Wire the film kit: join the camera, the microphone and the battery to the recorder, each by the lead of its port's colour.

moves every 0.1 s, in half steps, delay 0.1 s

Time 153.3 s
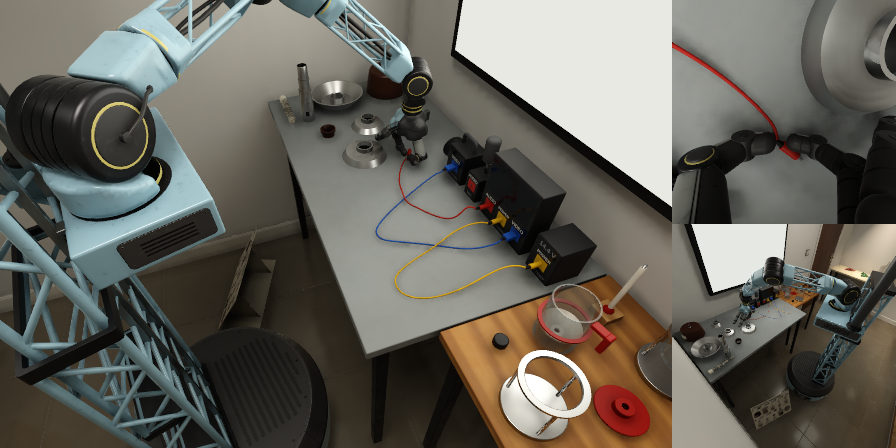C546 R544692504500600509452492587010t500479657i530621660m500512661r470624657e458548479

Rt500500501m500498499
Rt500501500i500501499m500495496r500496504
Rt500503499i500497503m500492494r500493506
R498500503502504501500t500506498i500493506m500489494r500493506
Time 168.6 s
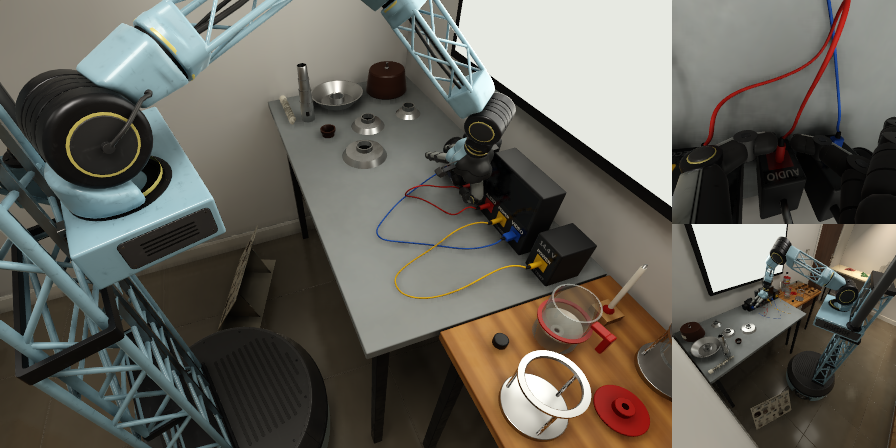C546 R573682451500595530465472589015t500480658i530625657m500518660r470625657e493533449

R474470492
R463454488
R454446487499498502500
R440438488500496504500
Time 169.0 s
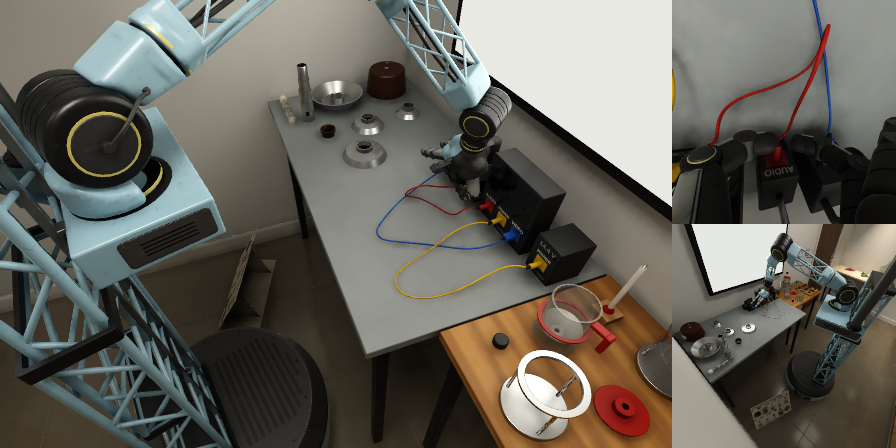C546 R568675450500595530465472589015t500480658i530625657m500518660r470625657e489523449

R433438489499494506500
R432442491497492505500
R439454493496492507500
R452466495497494505500
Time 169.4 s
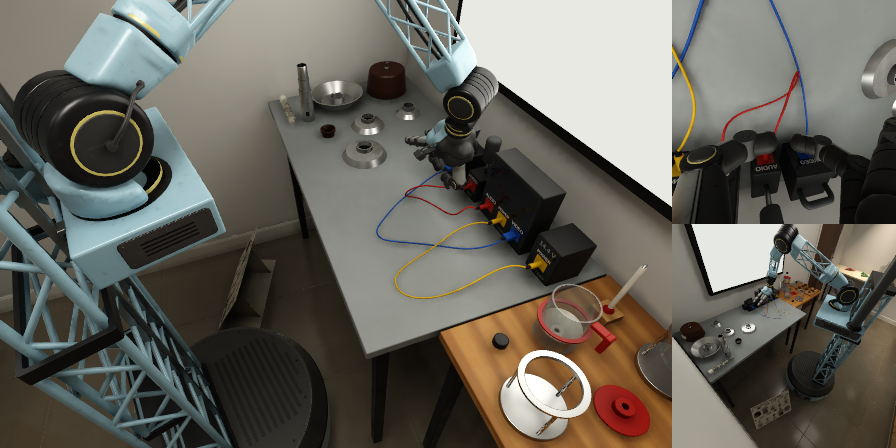C546 R555663447497596529461472588015t500480658i530625657m500518660r470625657e480511449

R468476495497496505500
R483488497
hold
R500500500
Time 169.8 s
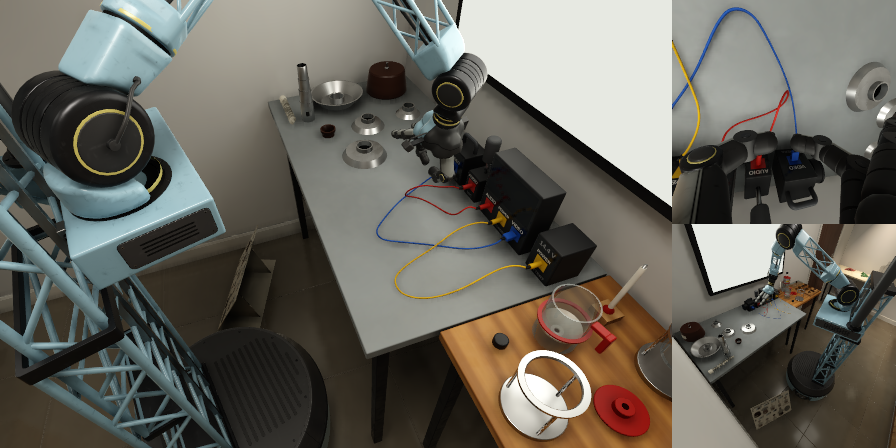C546 R549659447494596527460472587015t500480658i530625657m500518660r470625657e477508449

hold
hold
Rt500495506i500497503m500505506r500497503
Rt500476517i500487510m500525517r500487510
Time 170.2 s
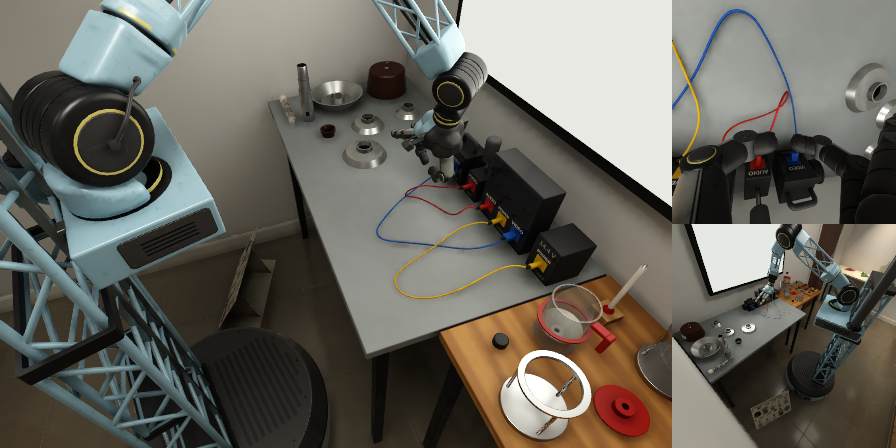C546 R549659447493596527460472587016t500479659i530624657m500519661r470624657e477508449

Rt500449522i500475517m500552520r500475517
Rt500438513i500471517m500561512r500470518
Rt500451504i500478512m500543503r500477513
Rt500471497m500521498r500487506
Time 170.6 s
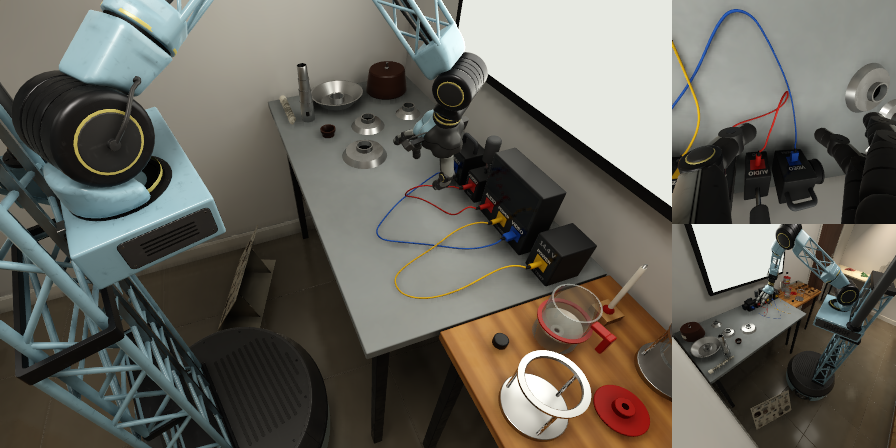C546 R549659447493596527460472587121t500429680i530599674m500573681r470599674e477508449

Rt500485496i500495502m500511497
hold
R497500501t500498498i500498500m500503498r500499500
R479498509502496501500t500503499i500495500m500496499r500496500
